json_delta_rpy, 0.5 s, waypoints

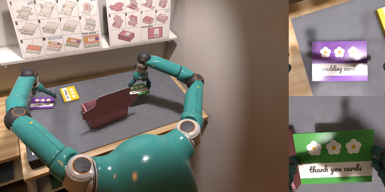R 564 -238 125, 6 -1 -100, -3 -100 1, 120, tips 0 -73 147, 12 64 147, -12 64 147. L 738 307 71, 33 -9 -94, -34 -94 -3, 126, tips 0 84 140, 12 -82 142, -12 -82 142. Base. Camera -293 276 1024, 60 -40 -69, -44 -89 13

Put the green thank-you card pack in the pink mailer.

{"right": {"position": {"x": -14.0, "y": 123.7, "z": 1.1}, "rotation": {"roll": 0.7, "pitch": 0.4, "yaw": 8.2}, "grip": 0.83, "thumb": {"thumb_x": 0.0, "thumb_y": 12.0, "thumb_z": 4.0}, "index": {"index_x": 0.0, "index_y": -13.0, "index_z": 2.0}, "middle": {"middle_x": 0.0, "middle_y": -9.5, "middle_z": 1.8}}, "left": {"position": {"x": 0.2, "y": 0.3, "z": -0.6}, "thumb": {"thumb_x": 0.0, "thumb_y": -0.1, "thumb_z": 0.1}, "index": {"index_x": 0.0, "index_y": -0.3, "index_z": -0.2}, "middle": {"middle_x": 0.0, "middle_y": -0.1, "middle_z": -0.1}}}
